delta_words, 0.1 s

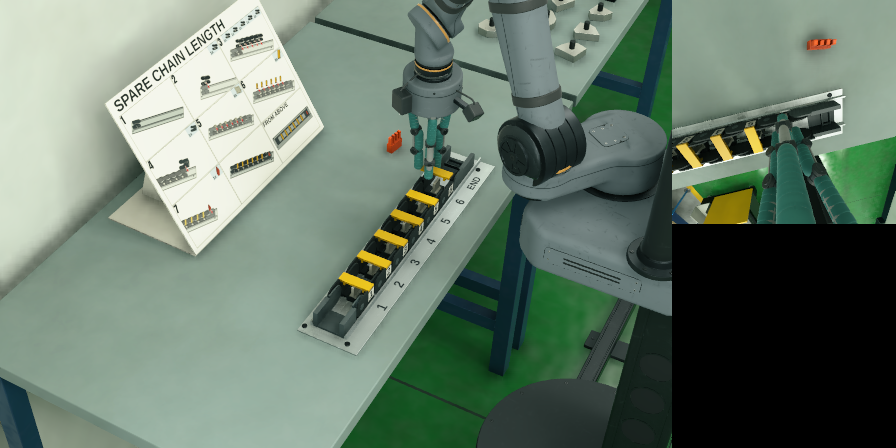R 161 1211 1502, 1 100 0, 0 0 100, 21. Base. Camera 1272, 0 67 74, 100 0 0

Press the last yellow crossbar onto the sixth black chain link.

R right 1 down 1 tipleft 1 close 9
